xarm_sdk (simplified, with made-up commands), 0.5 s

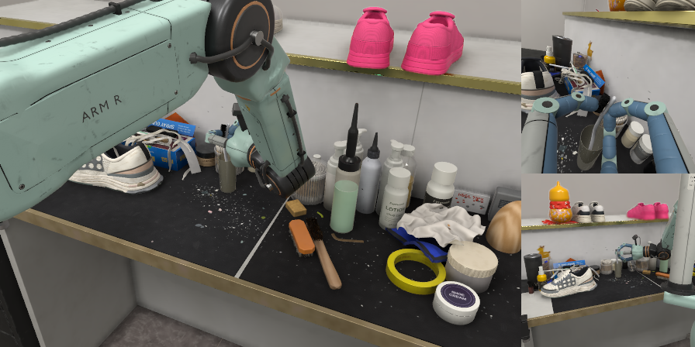R 388 597 137, -17 98 -12, 96 14 -24, 11, tips 0 -23 133, 6 6 133, -6 6 133. Camera 164 -267 548, 29 82 -50, 95 -33 1
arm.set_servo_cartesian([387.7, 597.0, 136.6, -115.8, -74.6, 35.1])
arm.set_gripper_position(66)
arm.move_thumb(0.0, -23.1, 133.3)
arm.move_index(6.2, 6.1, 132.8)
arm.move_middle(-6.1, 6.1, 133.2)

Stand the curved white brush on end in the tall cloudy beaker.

arm.set_servo_cartesian([387.7, 597.0, 131.6, -116.0, -74.6, 35.1])
arm.set_gripper_position(154)
arm.move_thumb(0.0, -19.2, 133.0)
arm.move_index(19.7, 10.2, 132.8)
arm.move_middle(-19.8, 11.1, 133.0)
